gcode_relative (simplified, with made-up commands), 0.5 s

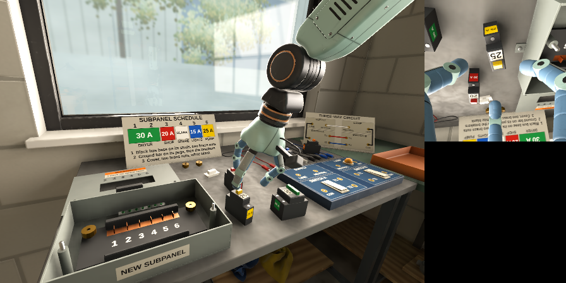R 343 12 117, 30 4 -95, 61 76 23, 70, tips 0 -45 147, 36 21 147, -36 21 146. Base. Camera 59 332 330, 76 -57 -30, -59 -81 5

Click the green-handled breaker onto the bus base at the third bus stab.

G91 G1 X-44.2 Y-69.9 Z2.3 A2.3 B12.8 C-41.1 S67.6
M100 (thumb) 0.0 6.2 -0.2
M100 (index) 3.1 1.6 1.0
M100 (middle) -3.2 1.6 1.0
